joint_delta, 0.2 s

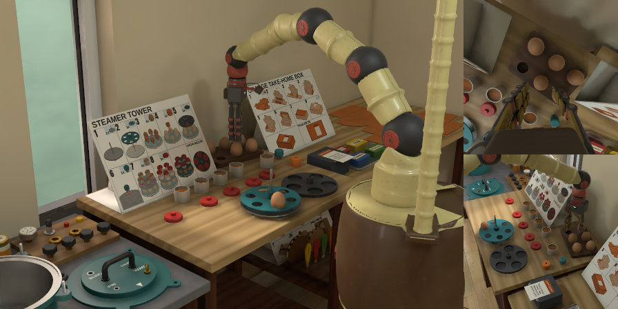R joints 39 43 14 61 0 62 -39, 616 -470 105, -1 1 -100, 0 -100 -1, 55. Torso joints 223. Base. Camera 75 1824 928, 22 -91 -36, -97 -24 0

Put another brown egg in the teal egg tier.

R498501503500500489502500 B500500500
